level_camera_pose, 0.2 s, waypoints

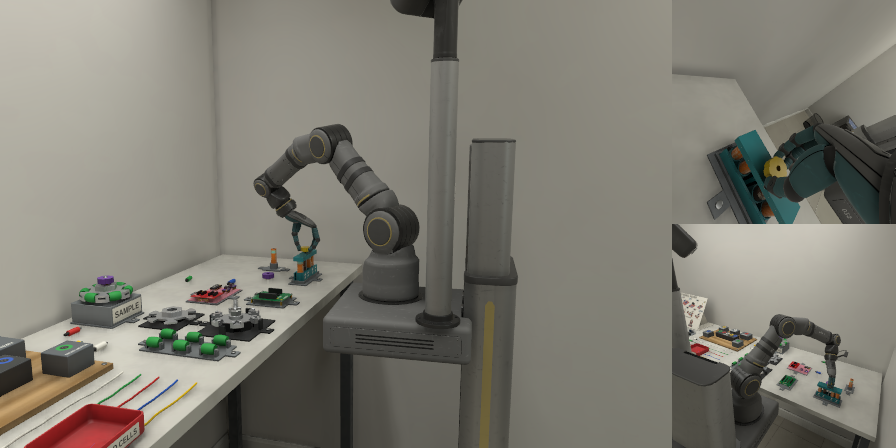R -91 338 1628, -1 100 0, 100 1 -1, 19, tips 13 23 104, 20 56 105, 5 54 105. Base. Camera 436, 0 16 99, 100 0 0
R477584657499600500600501499019t500500500i500500500m500500500 B500500500

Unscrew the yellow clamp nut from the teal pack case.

R477584657500600500558500581004t501519494i499489497m500491497 B501500499
